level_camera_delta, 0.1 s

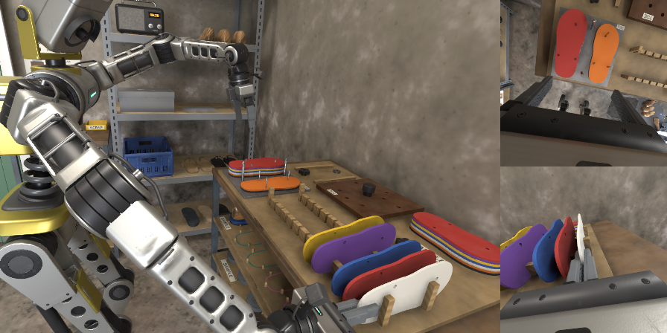R 229 389 391, 93 2 37, 37 0 -93, 3. L -4 198 980, 19 98 8, 38 0 -93, 110. Base. Camera 439, 2 35 94, 100 -7 0

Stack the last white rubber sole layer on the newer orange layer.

R500498500500500500497 L500500500 B500500500
